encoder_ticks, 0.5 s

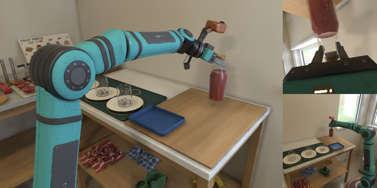R joints 2 10 86 -51 42 63, 907 -150 228, 67 -55 -51, 63 77 0, 42. Camera -60 -451 500, 72 57 -40, 61 -79 -4
2074,2157,3031,1472,2530,2764,42

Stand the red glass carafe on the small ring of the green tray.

1934,2142,3052,1399,2637,2889,32
